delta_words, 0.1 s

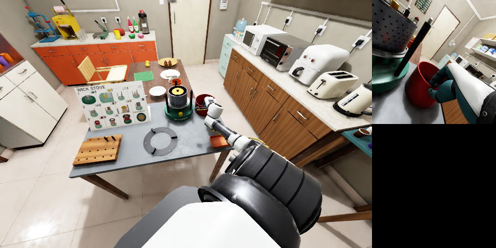R 145 607 694, -4 90 44, 0 -44 90, 9, tips 15 35 124, 21 59 126, 4 59 125, -13 59 121, -28 61 109. Base. Head -41 49. Camera 713, 0 76 65, 100 0 0

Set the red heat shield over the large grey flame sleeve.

R down 7 tipaway 0 close 7t500503500i500494499m500495500r500495500l500495500 B500500500
